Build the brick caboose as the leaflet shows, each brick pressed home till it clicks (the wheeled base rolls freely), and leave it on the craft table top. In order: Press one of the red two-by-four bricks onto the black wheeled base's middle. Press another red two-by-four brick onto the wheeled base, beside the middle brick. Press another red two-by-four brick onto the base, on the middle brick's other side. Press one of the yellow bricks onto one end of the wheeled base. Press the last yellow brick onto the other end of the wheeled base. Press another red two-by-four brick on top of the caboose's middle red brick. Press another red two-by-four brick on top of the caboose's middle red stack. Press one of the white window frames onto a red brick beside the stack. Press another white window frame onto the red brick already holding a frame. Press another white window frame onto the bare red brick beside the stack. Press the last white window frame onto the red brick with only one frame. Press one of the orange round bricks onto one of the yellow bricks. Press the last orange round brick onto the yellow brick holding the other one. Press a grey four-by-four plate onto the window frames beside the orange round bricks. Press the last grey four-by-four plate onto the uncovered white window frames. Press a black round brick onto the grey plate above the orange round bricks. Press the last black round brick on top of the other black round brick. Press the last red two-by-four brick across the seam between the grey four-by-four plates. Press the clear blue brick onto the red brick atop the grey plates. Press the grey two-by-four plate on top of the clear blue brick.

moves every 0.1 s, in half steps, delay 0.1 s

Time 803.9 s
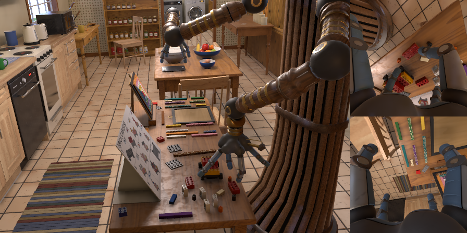C523 R495630809500600500417500444195t500390679i609500679m500609679r391500679e496577706 L551689542501600500515500401077t500548679i642500661m500452679r356500660e604558476

L500508490500512503500
L501504494501506502500
hold
hold
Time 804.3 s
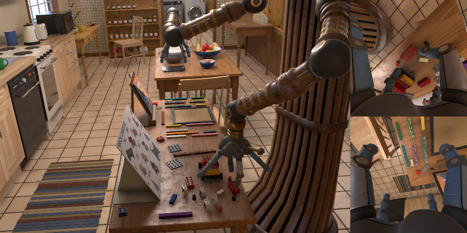C523 R495630809500600500417500444195t500390679i609500679m500609679r391500679e496577706 L551691540500600501509501400077t500548679i642500661m500452679r356500660e604557475

hold
L503506500
L503514500
L501522502
L500528500498500501500
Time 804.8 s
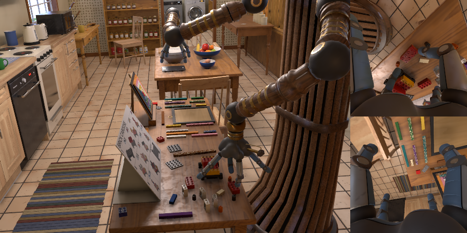C523 R495630809500600500417500444195t500390679i609500679m500609679r391500679e496577706 L551694541500600501510501400077t500548679i642500661m500452679r356500660e603560476

L500534500e504540509
L503536500e520554508
L504530499e517544507
L504522499e503524508
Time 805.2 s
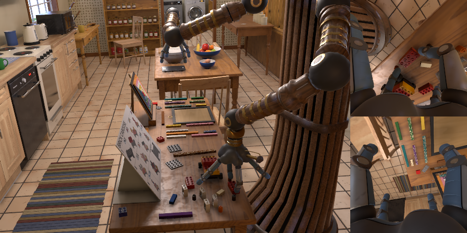C523 R495630809500600500417500444195t500390679i609500679m500609679r391500679e496577706 L551701541500600500509500400077t500548679i642500661m500452679r356500660e606569478

L502514499e497514507
L500508500
hold
hold
